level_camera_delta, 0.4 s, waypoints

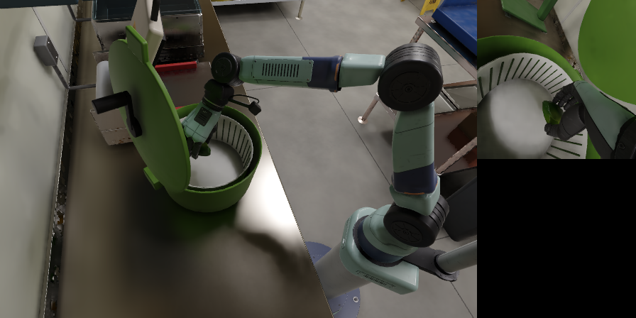R -66 645 472, -14 99 7, -53 -2 -85, 45, tips 16 13 124, 21 73 126, 4 72 125, -12 72 122, -27 70 110. Camera 776, 6 82 56, 100 -7 0

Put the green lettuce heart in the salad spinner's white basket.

R498570500500500500485t500512499i500494499m500496499r500499499l500500500
